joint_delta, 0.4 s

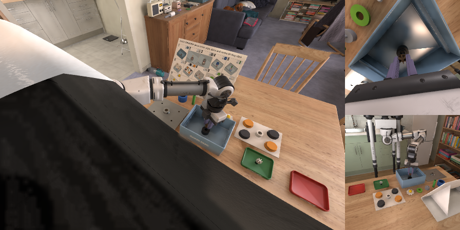R joints -82 99 92 124 -96 -84 -17, 616 135 78, 0 0 -100, -43 -90 0, 19. Torso joints 553. Base. Camera 229 47 589, 49 39 -78, 62 -78 0

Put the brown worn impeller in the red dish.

R500501495499495496501482 B500500500
